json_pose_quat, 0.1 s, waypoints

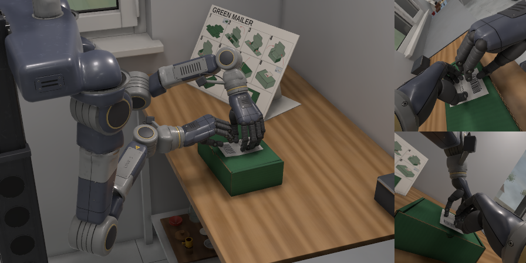R 457 -25 914, 75 1 -67, 66 -8 74, 14, tips 15 32 124, 21 61 126, 4 62 125, -13 62 122, -27 64 109. L 510 -29 891, -4 -1 -100, -4 100 -1, 33, tips 15 -24 124, 21 -72 125, 4 -70 125, -13 -72 122, -27 -74 109. Base. Camera -191 -1319 1769, 35 79 -50, 91 -41 0
{"right": {"position": [0.457, -0.025, 0.914], "rotation": [0.275, 0.670, 0.620, 0.303], "gripper": 0.014, "thumb": [0.015, 0.032, 0.124], "index": [0.021, 0.061, 0.126], "middle": [0.004, 0.062, 0.125], "ring": [-0.013, 0.062, 0.122], "little": [-0.027, 0.064, 0.109]}, "left": {"position": [0.510, -0.029, 0.891], "rotation": [0.018, 0.019, -1.000, 0.005], "gripper": 0.033, "thumb": [0.015, -0.024, 0.124], "index": [0.021, -0.072, 0.125], "middle": [0.004, -0.070, 0.125], "ring": [-0.013, -0.072, 0.122], "little": [-0.027, -0.074, 0.109]}, "base": [0.000, 0.000, 0.000]}

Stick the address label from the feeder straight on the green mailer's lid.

{"right": {"position": [0.456, -0.031, 0.918], "rotation": [0.273, 0.667, 0.623, 0.304], "gripper": 0.015, "thumb": [0.015, 0.033, 0.124], "index": [0.021, 0.060, 0.126], "ring": [-0.012, 0.061, 0.122]}, "left": {"position": [0.508, -0.028, 0.879], "rotation": [0.027, 0.019, -0.999, -0.002], "gripper": 0.038, "thumb": [0.015, -0.023, 0.125], "index": [0.021, -0.071, 0.126], "middle": [0.004, -0.080, 0.129], "ring": [-0.013, -0.071, 0.122], "little": [-0.027, -0.073, 0.109]}}
